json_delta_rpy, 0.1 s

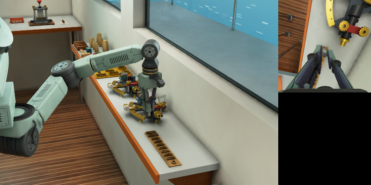R 742 184 112, 0 0 -100, 94 34 0, 13. Base. Camera 343 -1206 776, 23 89 -38, 97 -24 1

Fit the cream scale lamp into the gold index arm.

{"arm": {"position": {"x": -1.9, "y": 28.1, "z": -0.1}, "grip": 0.07}}
